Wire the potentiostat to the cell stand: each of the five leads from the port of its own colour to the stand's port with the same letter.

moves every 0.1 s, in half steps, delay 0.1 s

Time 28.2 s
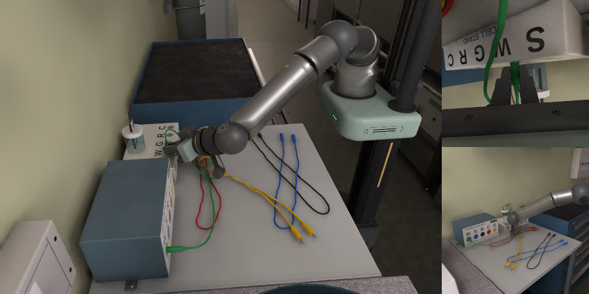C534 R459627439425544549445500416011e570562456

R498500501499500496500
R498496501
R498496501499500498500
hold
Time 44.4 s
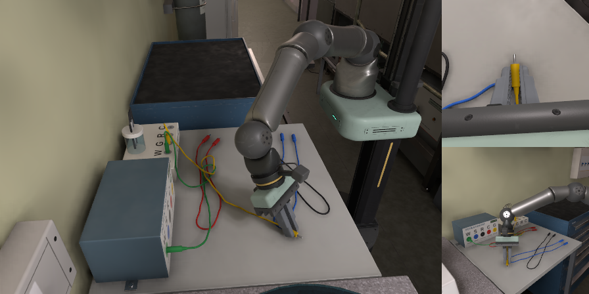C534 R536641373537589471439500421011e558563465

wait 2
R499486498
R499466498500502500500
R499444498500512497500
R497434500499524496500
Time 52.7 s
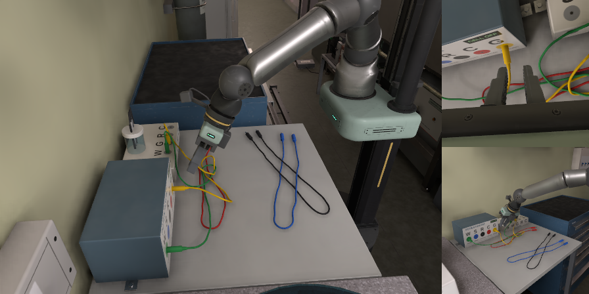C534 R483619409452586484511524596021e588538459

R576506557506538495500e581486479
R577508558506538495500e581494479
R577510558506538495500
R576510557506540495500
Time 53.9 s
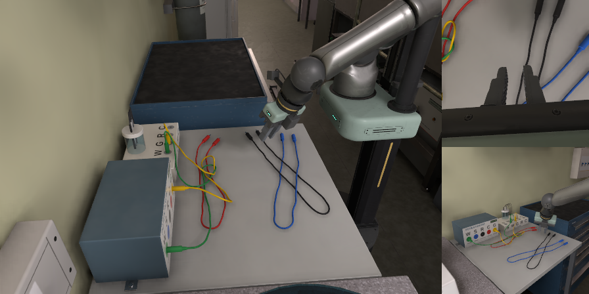C534 R532624447469590530583510555021e631535456

R575512555505538493500e535496507
R573514553505538493500e514474523
R562518547505538493500e498474520
R547520534506538495500e494496502
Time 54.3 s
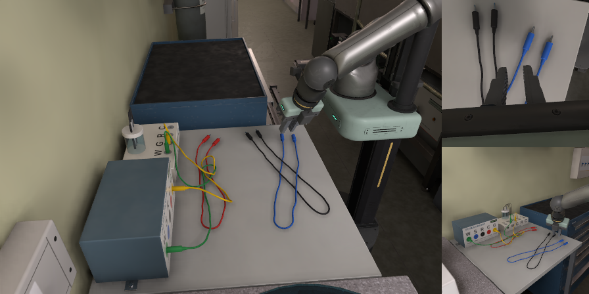C534 R548626459483590540596505529021e635531459

R528522518506538495500e487518485
R515518508505536493500e478526477
R505514503503530495500
R500508500503520497500
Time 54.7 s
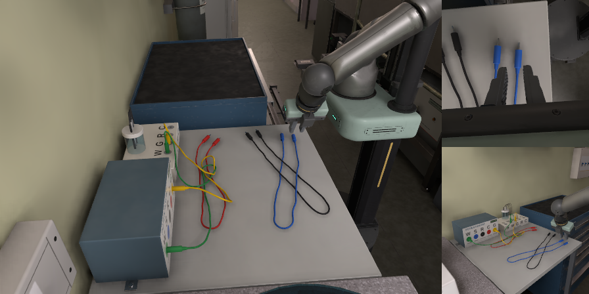C534 R554631463499589546600501502021e631536455

R500504500502510499500
hold
hold
R499516508500500500500
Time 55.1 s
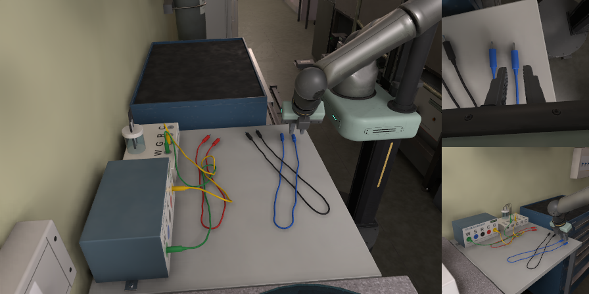C534 R554632463503588547600500495021e630537454

R500534518
R501538523
R501534520
R500526513
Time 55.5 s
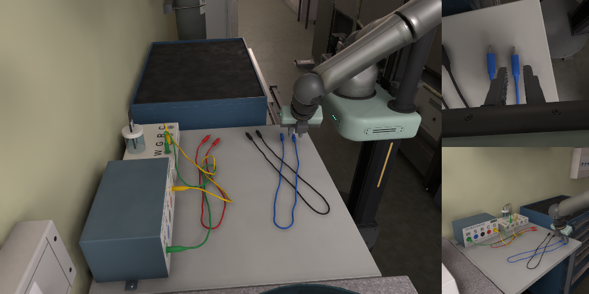C534 R554638467503588547600500494021e628539452

R502518509
R501508504
hold
R500500500500502500480
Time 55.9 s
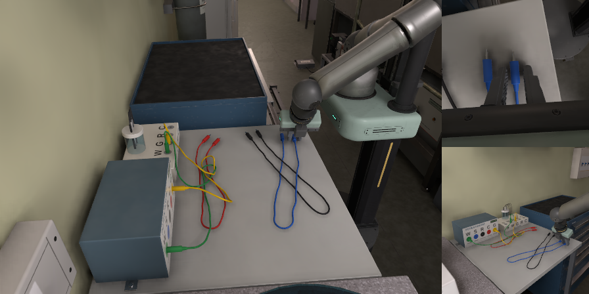C534 R554641468503588547600500495021e628540452

hold
R500500500500500500500
hold
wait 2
R500484500
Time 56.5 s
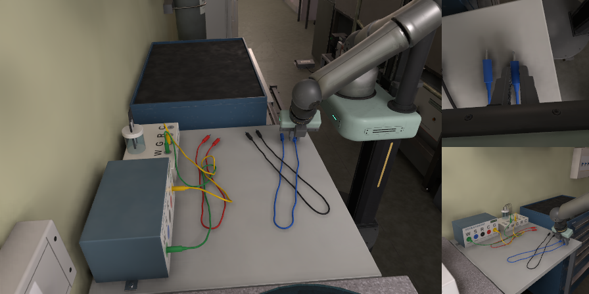C534 R554641468503588547600500494011e628540452

R500466500498498501500
R499446498495490504500
R494436492494480508500
R481442477491472511500
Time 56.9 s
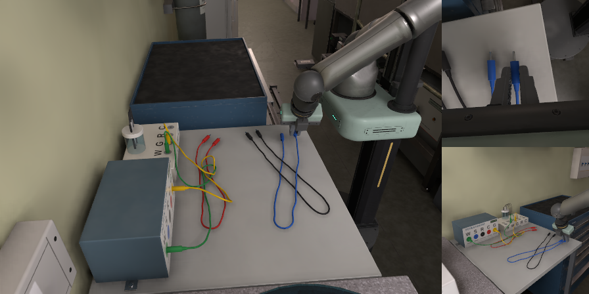C534 R554631467496590544600503502011e632532458

R467458457491468511500
R452474436489468512500
R442488421487468513500
R437496415487466513500e481512487
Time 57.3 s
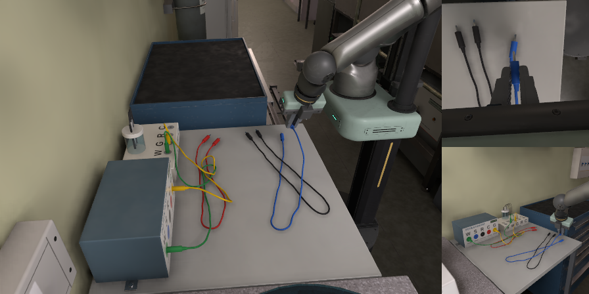C534 R546624457481592535597511522011e632529461

R437500412487466513500
R436500410486468512500
R434498412486468512500
R434498412487466513500
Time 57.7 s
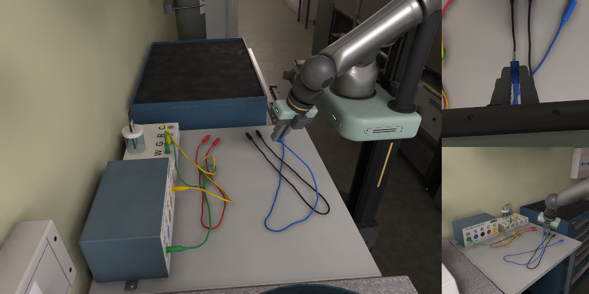C534 R532624437466592520587522544011e626532458

R436500410487466513500
R436500410486466512500
R436498410486466512500
R436498410487468513500
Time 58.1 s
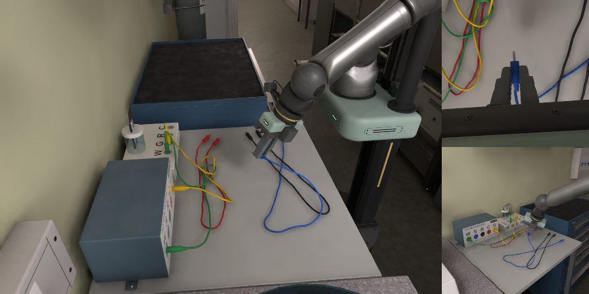C534 R518623418455589502571534562011e615534456

R436500410487468513500
R436500410486466512500
R437498412486466512500
R436498410486466512500
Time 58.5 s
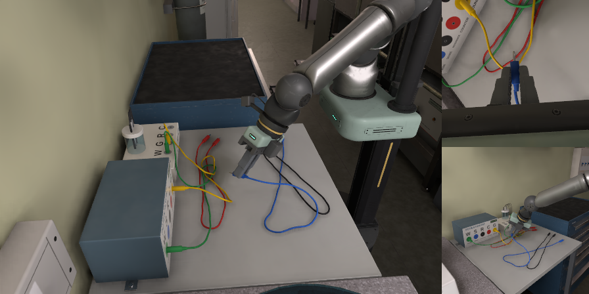C534 R504623398449584482550546573011e601539454

R436500410486466512500
R433504413486466512500
R434508414487466513500
R439516426486466512500
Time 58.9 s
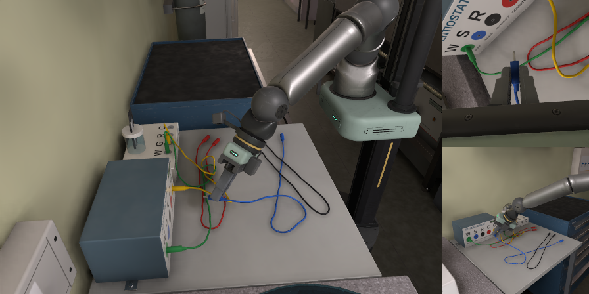C534 R490623378449577461526556578011e583548455

R445524444486466512500
R457528468486468512500
R473526483488470510500
R485518494491480508500
